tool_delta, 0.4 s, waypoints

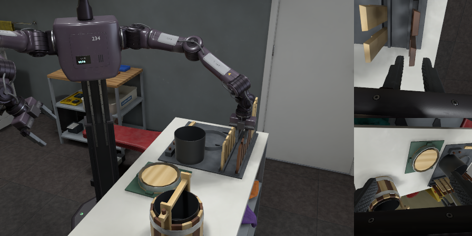R -474 563 1031, 46 82 32, 7 -40 91, 110. L 286 770 1295, 0 100 1, 93 0 -37, 27. Base. Camera 1778, -1 45 89, 100 1 0

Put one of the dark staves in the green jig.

R500501499 L499502508499500500500 B500500500
